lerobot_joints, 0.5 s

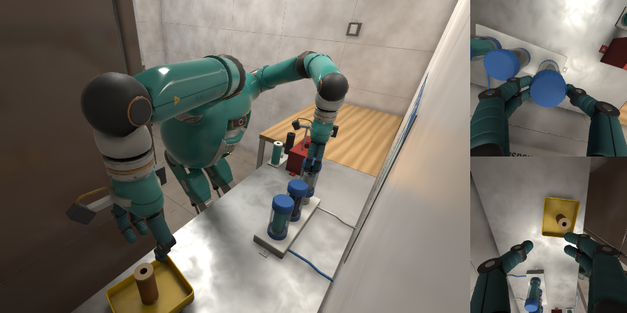R joints 146 49 104 64 58 92 -78, 424 -644 234, 1 0 -100, -100 3 -1, 49, tips 0 -33 145, 12 32 146, -12 33 146. L joints 148 15 -102 51 -52 86 166, 528 -135 183, 0 0 -100, -25 97 0, 47, tips 0 32 145, 12 -32 146, -12 -32 146. Torso joints 358. Base. Camera 678 -773 565, -48 70 -52, 80 59 5
{"right_j1.pos": 146.1, "right_j2.pos": 48.8, "right_j3.pos": 103.7, "right_j4.pos": 63.7, "right_j5.pos": 57.7, "right_j6.pos": 91.7, "right_j7.pos": -78.4, "right_grip.pos": 39, "right_thumb_x.pos": 0.0, "right_thumb_y.pos": -33.4, "right_thumb_z.pos": 145.3, "right_index_x.pos": 11.5, "right_index_y.pos": 32.2, "right_index_z.pos": 146.4, "right_middle_x.pos": -11.5, "right_middle_y.pos": 32.5, "right_middle_z.pos": 146.4, "left_j1.pos": 147.9, "left_j2.pos": 15.3, "left_j3.pos": -101.5, "left_j4.pos": 51.2, "left_j5.pos": -52.0, "left_j6.pos": 86.4, "left_j7.pos": 166.1, "left_grip.pos": 37, "left_thumb_x.pos": 0.0, "left_thumb_y.pos": 32.2, "left_thumb_z.pos": 144.7, "left_index_x.pos": 11.5, "left_index_y.pos": -32.0, "left_index_z.pos": 146.3, "left_middle_x.pos": -11.5, "left_middle_y.pos": -31.7, "left_middle_z.pos": 146.3, "t1.pos": 357.6, "forward.pos": 0.0, "left.pos": 0.0, "turn_left.pos": 0.0}

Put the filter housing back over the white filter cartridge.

{"right_j1.pos": 146.1, "right_j2.pos": 48.8, "right_j3.pos": 103.7, "right_j4.pos": 63.7, "right_j5.pos": 57.7, "right_j6.pos": 91.6, "right_j7.pos": -78.4, "right_grip.pos": 39, "right_thumb_x.pos": 0.0, "right_thumb_y.pos": -33.9, "right_thumb_z.pos": 145.2, "right_index_x.pos": 11.5, "right_index_y.pos": 32.0, "right_index_z.pos": 146.4, "right_middle_x.pos": -11.5, "right_middle_y.pos": 33.3, "right_middle_z.pos": 146.4, "left_j1.pos": 145.9, "left_j2.pos": 15.4, "left_j3.pos": -102.5, "left_j4.pos": 53.9, "left_j5.pos": -53.0, "left_j6.pos": 83.0, "left_j7.pos": 168.0, "left_grip.pos": 26, "left_thumb_x.pos": 0.0, "left_thumb_y.pos": -2.3, "left_thumb_z.pos": 130.9, "left_index_x.pos": 11.5, "left_index_y.pos": -3.0, "left_index_z.pos": 137.3, "left_middle_x.pos": -11.5, "left_middle_y.pos": -2.8, "left_middle_z.pos": 137.3, "t1.pos": 357.6, "forward.pos": 0.1, "left.pos": -0.1, "turn_left.pos": 0.0}
